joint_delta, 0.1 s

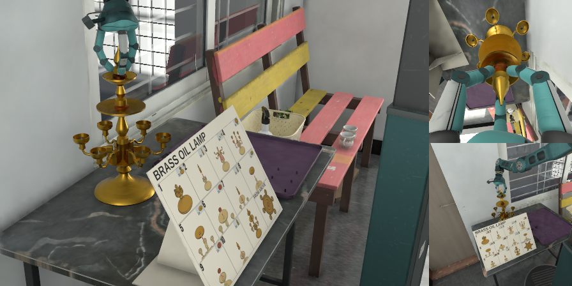R joints -24 60 34 36 -113 66, 553 272 349, 1 0 -100, 83 -56 1, 26, tips 0 -20 154, 18 11 153, -19 11 154. Torso joints 823. Base. Camera -355 1245 718, 49 -77 -40, -84 -55 3

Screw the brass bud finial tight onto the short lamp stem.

R510414682550555736483t500509495i489494494m512493493 B500500500
